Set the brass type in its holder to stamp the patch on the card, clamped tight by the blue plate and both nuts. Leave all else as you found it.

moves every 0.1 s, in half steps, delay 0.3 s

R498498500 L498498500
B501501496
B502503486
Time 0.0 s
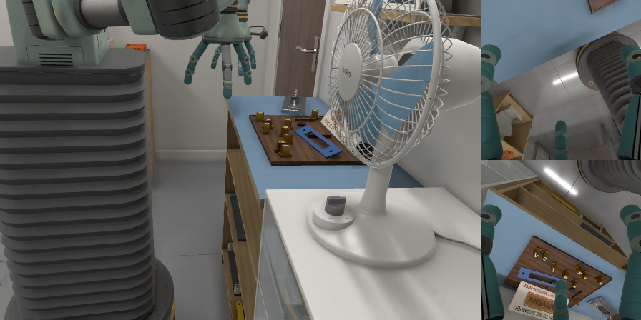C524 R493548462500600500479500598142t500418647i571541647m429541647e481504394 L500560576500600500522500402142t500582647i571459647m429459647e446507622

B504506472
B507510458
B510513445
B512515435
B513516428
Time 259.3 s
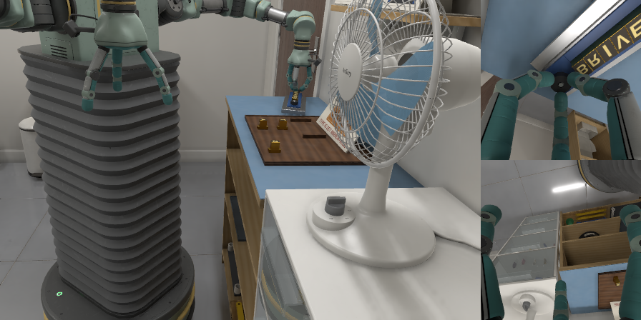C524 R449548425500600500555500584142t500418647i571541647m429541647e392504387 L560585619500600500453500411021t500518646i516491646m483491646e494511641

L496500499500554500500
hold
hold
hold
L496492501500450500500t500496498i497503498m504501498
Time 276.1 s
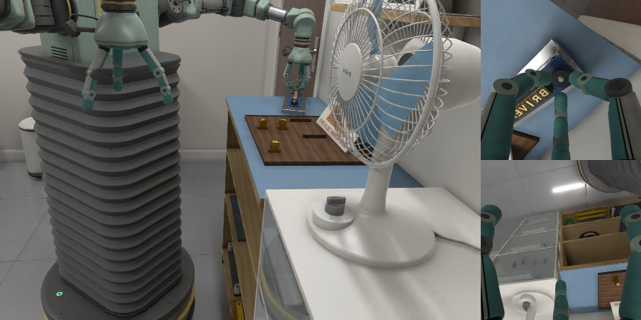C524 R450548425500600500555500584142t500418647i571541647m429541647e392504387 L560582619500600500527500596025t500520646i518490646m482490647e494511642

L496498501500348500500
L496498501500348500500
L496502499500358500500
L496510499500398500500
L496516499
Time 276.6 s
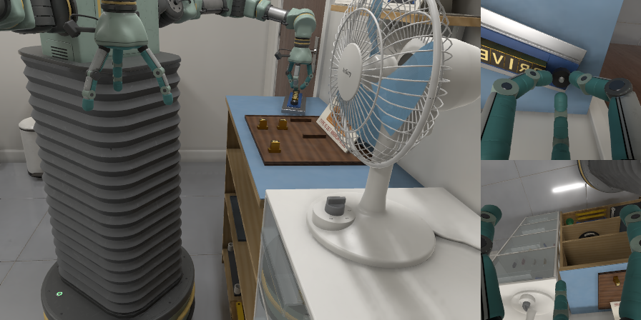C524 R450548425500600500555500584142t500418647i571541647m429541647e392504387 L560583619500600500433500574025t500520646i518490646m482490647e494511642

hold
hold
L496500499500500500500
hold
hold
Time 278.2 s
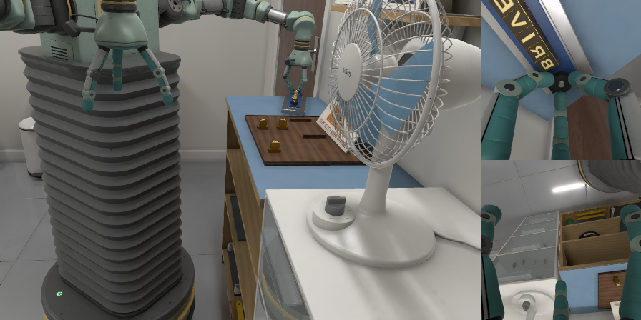C524 R450548425500600500555500584142t500418647i571541647m429541647e392504387 L560585619500600500401500516021t500519646i515491646m484490646e494512641

L496502501500648500500t500496499i496503499
L496504501500652500500t500497499i495504498m506502498
L496504501500652498500t500497499i494505497m507503497
L496504501500654498500t500497498i494505496m508503496
L496504501500654500500t500496498i492506496m509503496
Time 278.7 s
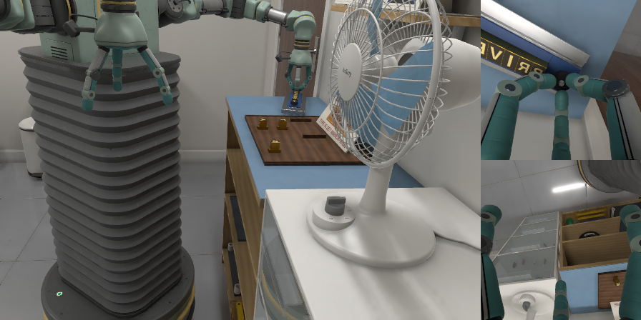C524 R449548425500600500555500584142t500418647i571541647m429541647e392504387 L560585619500600500424500565015t500516645i513492645m486493645e494512641

L498504502500654500500t500495498i491507495m510504495
L498504502500652500500m511504495
L498504502500652498500
L498504500500652498500
L498504500500654498500t500494497
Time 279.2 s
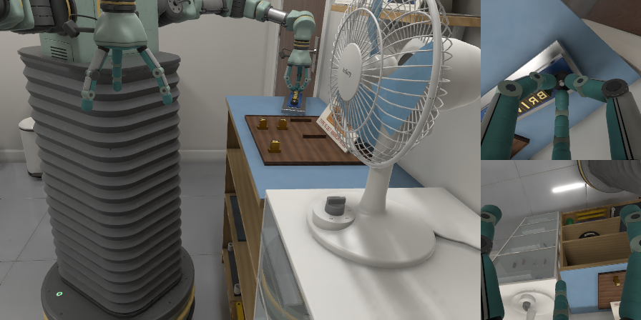C524 R449548425500600500555500584142t500418647i571541647m429541647e392504387 L560585619500600500526500597014t500514644i512492645m486494645e494512641

L498504500500654500500
L498504500500654500500
Re502500498 L498504500500652500500e502516500
L498504498500652498500
L498504498500654498500
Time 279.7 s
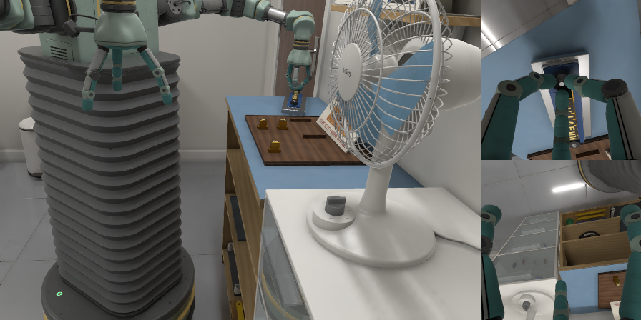C524 R449548425500600500555500584142t500418647i571541647m429541647e393504387 L560585619500600500600500508014t500514645i512492645m486494645e494511641

L498506498500656500500
L498506498500654500500
L496506497500652500500
L496506497498654500500
L496506497498654500500
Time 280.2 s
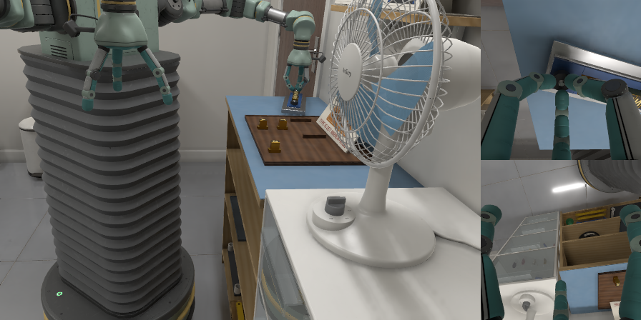C524 R449548425500600500555500584142t500418647i571541647m429541647e393504387 L560585619500600500550500414014t500514644i512491645m486494645e494512641

L496506497500654502500
L496506497500654500500
L496506497500646500500
L496504497500604500500
L494504497500556500500
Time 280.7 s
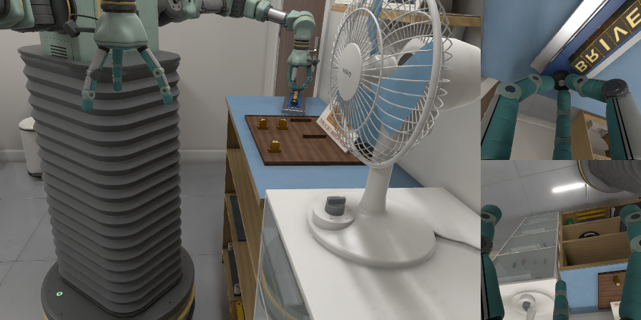C524 R449548425500600500555500584142t500418647i571541647m429541647e393504387 L560585619500600500444500417015t500514644i510487645m485496645e494511641

hold
L496504497
hold
hold
L496492497498456500500t500495498i495512495m512500495
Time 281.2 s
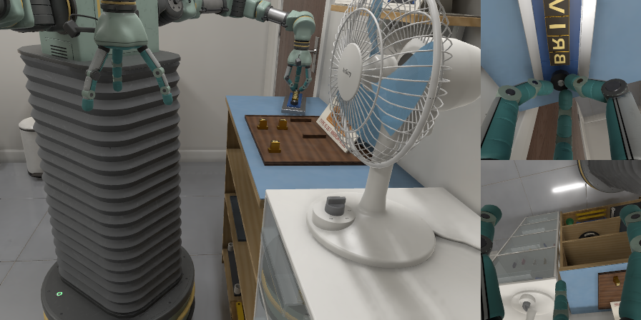C524 R450548425500600500555500584142t500418647i571541647m429541647e393504387 L560585619500600500405500470016t500514644i506484644m484498645e494511641

L496480497498410500500t500498499i499510497m508498497
L497478495498374500500t500505501i505506500m501494500
L495480495500364500500t500509502i509501501m494493502
L494488497500362500500i512498503m491493503
L496494499500362500500
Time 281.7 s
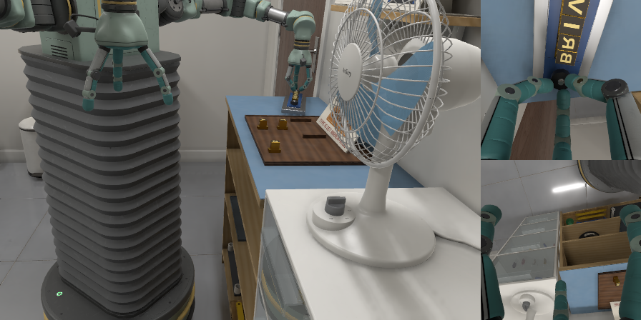C524 R450548426500600500555500584142t500418647i571541647m429541647e393504387 L560584619500600500418500443012t500514644i509487644m488496644e494511641

L498498502500362500500
L496498501500362500500
L496498499500362500500
L496496499500362500500
L496496499500362500500
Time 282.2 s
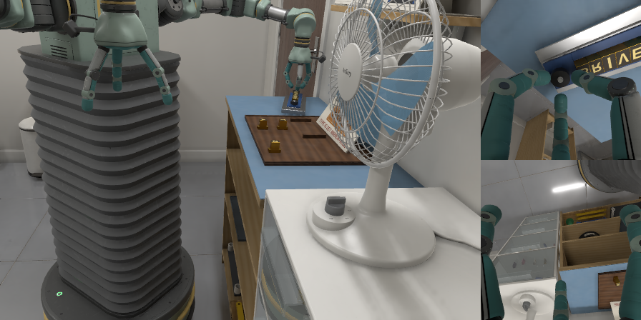C524 R449548425500600500555500584142t500418647i571541647m429541647e392504387 L560582619500600500506500400030t500523646i520488646m480489646e494511641

L496496499500362500500
L496498499500362500500
L496498499500362500500
L496498501500360500500
L496496499500360500500
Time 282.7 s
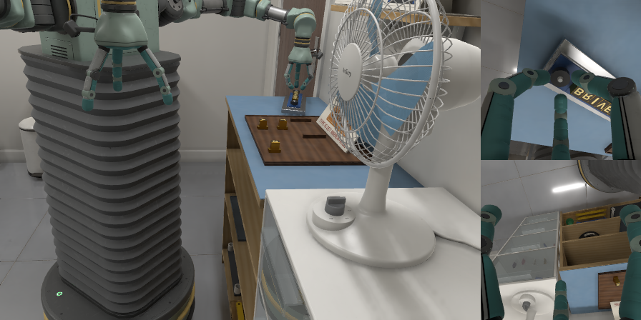C524 R450548425500600500555500584142t500418647i571541647m429541647e392504387 L560582619500600500583500444031t500523646i520488646m480488646e494511642

L496496499500362500500
L496496499500362500500
L496496499500362500500
L496498499500362500500
L496500501500362500500
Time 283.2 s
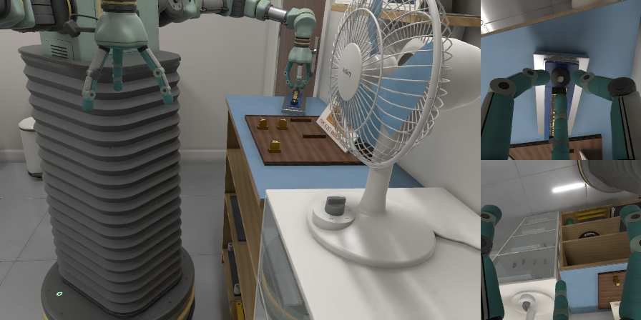C524 R450548425500600500555500584142t500418647i571541647m429541647e392504387 L560582619500600500586500551031t500523646i520488646m480488646e494511642

L496504501500368500500
L496506499500406500500
L496510499
L496512499
L496514499500498500500
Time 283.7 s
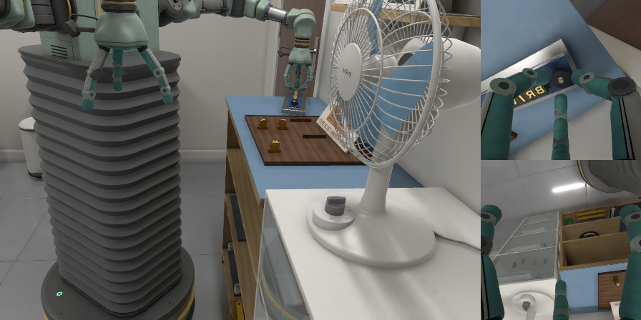C524 R450548425500600500555500584142t500418647i571541647m429541647e392504387 L560583619500600500503500600031t500523646i520488646m480488646e494511642

L496510499
L496506499
hold
hold
hold
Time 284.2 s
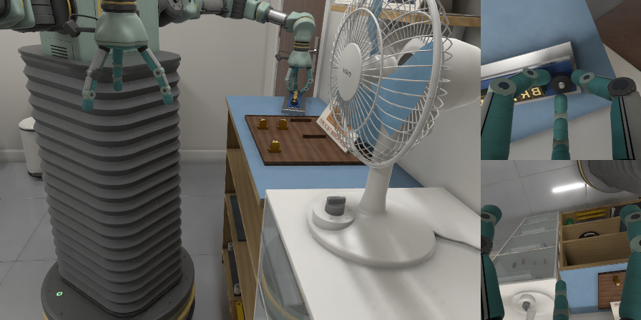C524 R450548425500600500555500584142t500418647i571541647m429541647e392504387 L560586619500600500490500599031t500523646i520488646m480488646e494512641

Lt500496500i497502500m503502500
Lt500495500i496503500m504502500
Lm504502500
Lt500501500i496503500m504502500
L496498499t500495498i495503498m505503498
Lt500486493i484509491m516509491
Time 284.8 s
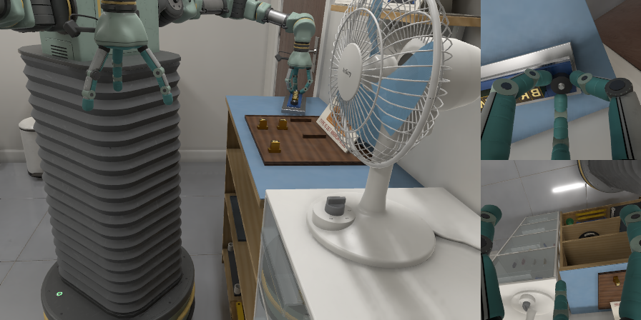C524 R450548425500600500555500584142t500418647i571541647m429541647e392504387 L560586619500600500490500600025t500521647i518490647m482490646e494513641

Lt500477488i475514483m525515483
Lt500476487i473516481m527516481
L496496499500502500500
L496496499500518500500
L496496499500540500500
L496496499500568498500
L496496499500588498500
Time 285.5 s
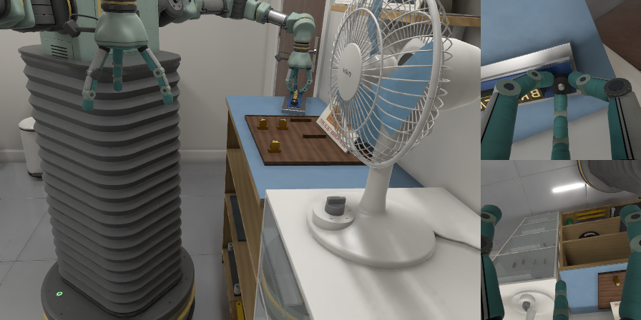C524 R450548425500600500555500584142t500418647i571541647m429541647e392504387 L560587619500600500490500600021t500519646i516491646m484491646e494513641

L498496500500598498500i477518482m529512481
L498496500500596500500i480521483m531510481
L498496500500580500500i481524482m531507481
L496494499500562500500i483527482m531504483
L494494499500538500500i484530482m531501483
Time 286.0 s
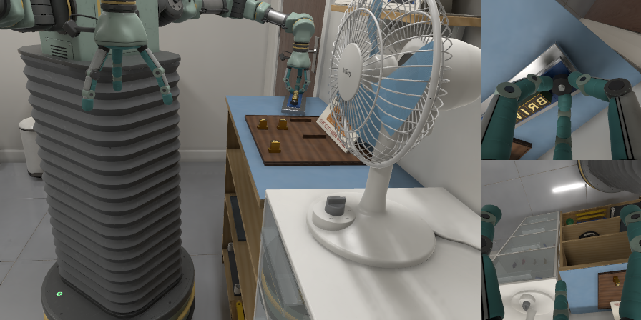C524 R449548425500600500555500584142t500418647i571541647m429541647e392504387 L559587619500600500530500595021t500519646i511487645m481495646e494512641

Li485531482m531500483
Lt499478488i485532481m532499483
hold
Lt499478488i485533481m532497484
L496494501500494500500t499483492i487526486m525501488
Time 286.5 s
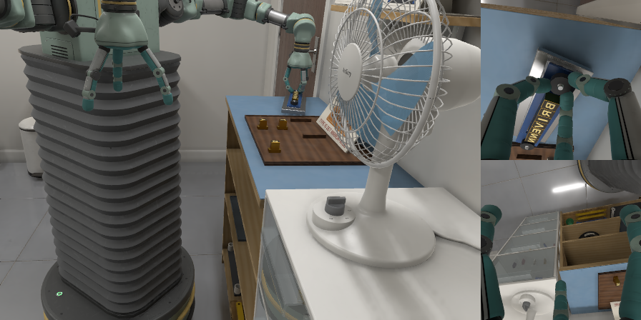C524 R450548425500600500555500584142t500418647i571541647m429541647e392504387 L560587619500600500572500570021t500518646i510484645m482499645e494513641

L496494501500460500500t500494498i494507497m508501497
L496494501500422500500t500501500i500499500m499501500
L494494501500406498500t500502500i501499500m498500500
L494488499500416500500t500502499i501498499m498500499
L495466495500446500500i500499499
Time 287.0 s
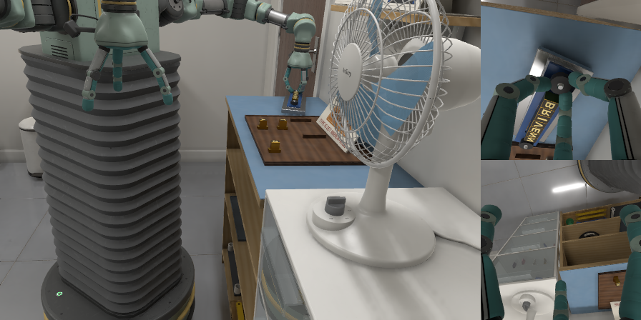C524 R450548425500600500555500584142t500418647i571541647m429541647e392504387 L560587619499600500567500574021t500519646i512485646m483498645e495513641

L496440489500480500500
L492428471500526500500i502500500m500499500
L487434452500568500500t500501501i504503501m499495501
L485458441500600500500i505504501m500494502
L486480441500618500500t500501501i505504501m500494502
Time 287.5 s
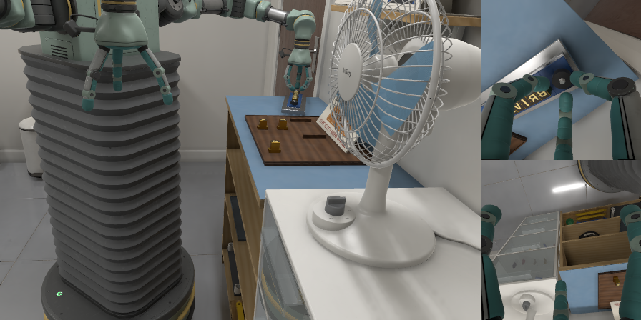C524 R450548425500600500555500584142t500418647i571541647m429541647e392504387 L560582618500600500522500598027t500522646i513483645m480497645e494511641

L488494444500628500500m500496501
L488498446498632500500
L488496446498632500500
L486496447500632500500i501500500m500499500
L486498445500632498500
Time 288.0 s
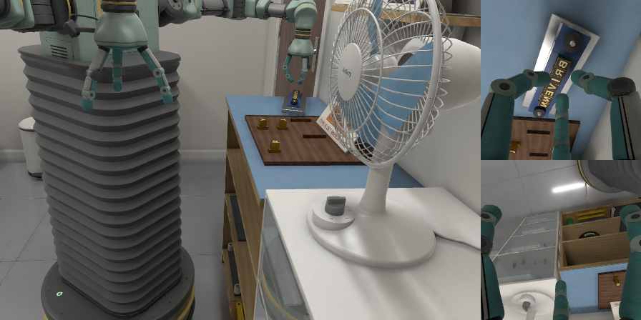C524 R450548425500600500555500584142t500418647i571541647m429541647e393504387 L558574607500600500579500562029t500523647i519488646m480490647e496515640

L486498445500632498500
L488498446500630500500
L488496446500630500500
L488496448500630500500
L488500448500626500500
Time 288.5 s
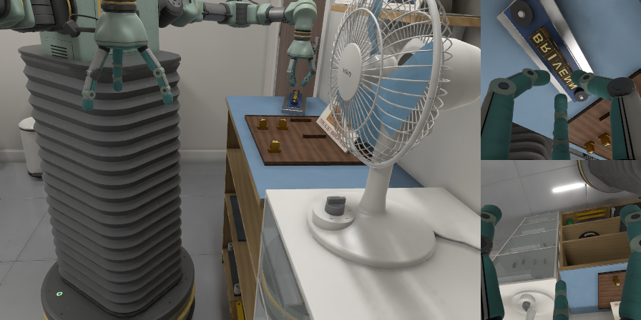C524 R450548425500600500555500584142t500418647i571541647m429541647e393504387 L556574595500600500595500469030t500523647i520488646m480489647e499521637

L489516450500606500500
L489534452500582500500
L489544462498550500500
L492544473
L494534487
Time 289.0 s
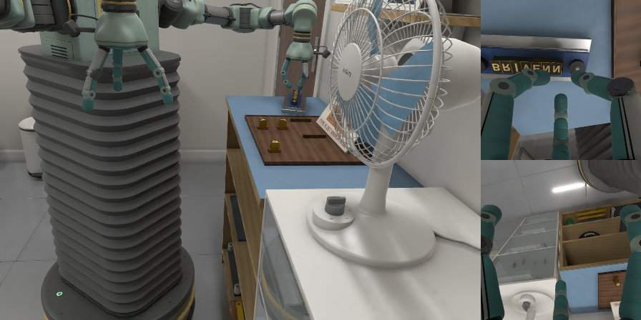C524 R450548425500600500555500584142t500418647i571541647m429541647e393504387 L554575584500600500532500405031t500523647i520488646m480489647e504525632

L497526493500502500500
L498518500
L498516500
L498510502
L498506500
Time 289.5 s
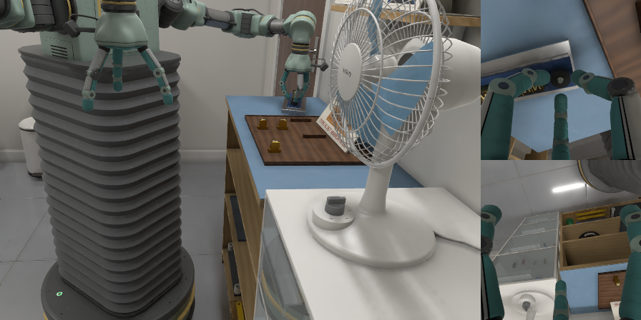C524 R450548425500600500555500584142t500418647i571541647m429541647e393504387 L553583578500600500510500401031t500523647i520488646m480489647e505529630

hold
hold
hold
Lt500496500i497502500m504502500
Lt500495500i497503500
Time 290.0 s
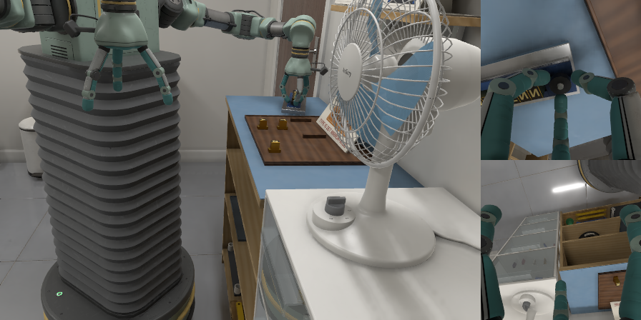C524 R450548425500600500555500584142t500418647i571541647m429541647e392504387 L553586578500600500510500400031t500523647i520488646m480489647e505530630

Lt500495500i497503500m504502500
Lt500499500i500501500m501501500
Lt500491496i489506495m512507494
Lt500482491i478512487m522513486
L498498502500502500500t500477487i472516481m529516480
L496496501500518500500
L496496501500540498500
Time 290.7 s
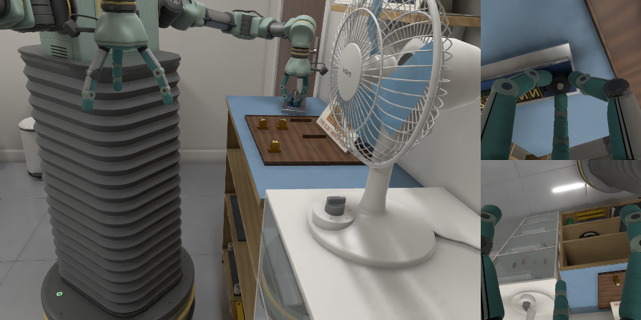C524 R450548425500600500555500584142t500418647i571541647m429541647e393504387 L553586578500600500510500400023t500519647i517490646m483490647e505530630

L496496501500568498500
L498496500500588498500i475518482m528512482
L498496500500596500500
L498496502500596500500i477521482m531507482
L498496502500580500500
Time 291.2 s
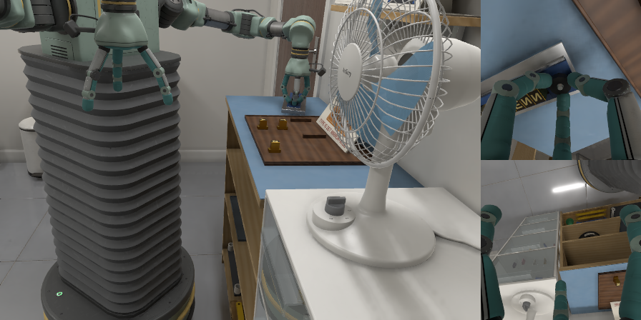C524 R450548425500600500555500584142t500418647i571541647m429541647e392504387 L553587578500600500484500401021t500517646i515488646m482495646e505530630

L498494502500562500500i482526483m532504482
L500494500500538500500i483528482m530500483
Li484531482m530498484
Li485532482m530496485
Lt499479488i485533482m530495485
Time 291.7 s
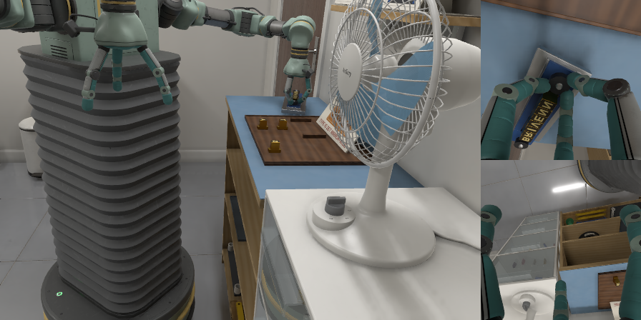C524 R449548425500600500555500584142t500418647i571541647m429541647e393504387 L553587579500600500431500427020t500517645i511483645m484500644e505528631

Lt499479488i486534481m530494485
L500494498500494498500t499483491i487527486m524497489
L500494498500458498500t500494498i494507497m507500498
L500494498500420498500t500501500i500499500m499500500
L500494498500404498500t500502500i502499500m499499500
L500490498500414500500t500503499i502498499m498499499
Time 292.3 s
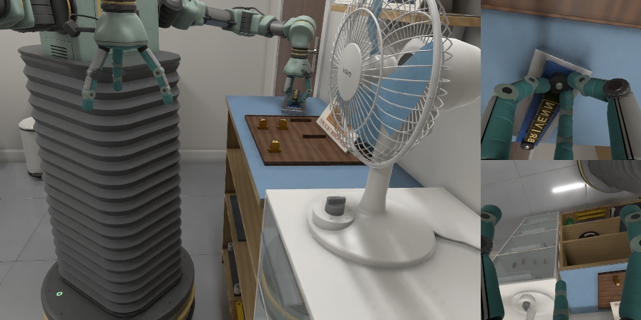C524 R450548425500600500555500584142t500418647i571541647m429541647e393504387 L553587579499600500429499430020t500517646i511483645m484500644e505527631

L498474498500446500500t500503500i503498500m498499499
L494452497t500512500i513498501m490490500
L473430492500492500500t500520500i521496501m483483501
L448416484t500518500i520497501m484484501
L423414476500498500500m490489501
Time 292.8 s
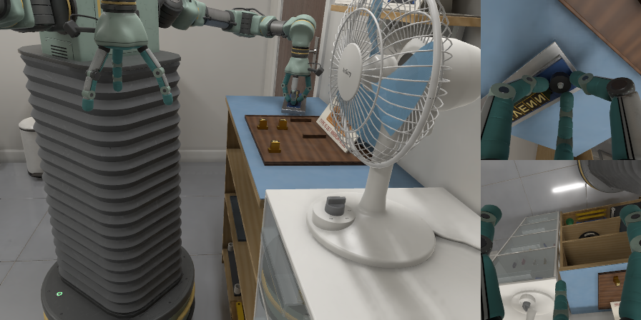C524 R450548425500600500555500584142t500418647i571541647m429541647e393504387 L553585578500600500475500403028t500522646i514481645m480498645e505528630

L411422473
L415434473500498500500i503500500
L429448477
L450460482
L465474489
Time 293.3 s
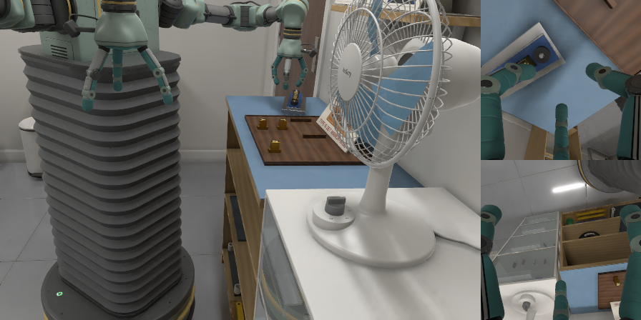C524 R449548425500600500555500584142t500418647i571541647m429541647e393504387 L543569575500600500479500402068t500542646i536478646m463480646e504522633

L481484495
hold
L494496499500498500500
hold
hold
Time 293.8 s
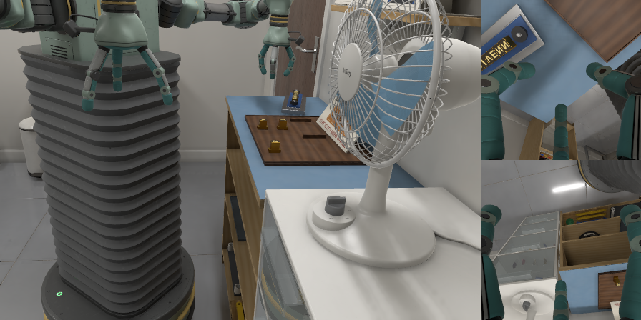C524 R450548425500600500555500584142t500418647i571541647m429541647e393504387 L532562571500600500480500402070t500543646i537478646m463479646e504520633

hold
hold
L498498502
hold
hold
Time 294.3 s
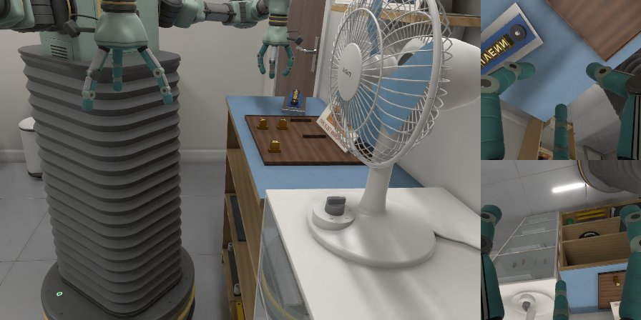C524 R450548425500600500555500584142t500418647i571541647m429541647e393504387 L532561571500600500481500402070t500543646i537478646m463479646e504520633

hold
hold
hold
hold
hold
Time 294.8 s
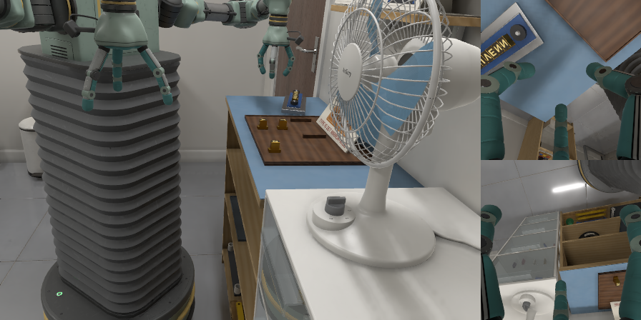C524 R450548425500600500555500584142t500418647i571541647m429541647e393504387 L532561571500600500481500402070t500543646i537478646m463479646e504520633

done
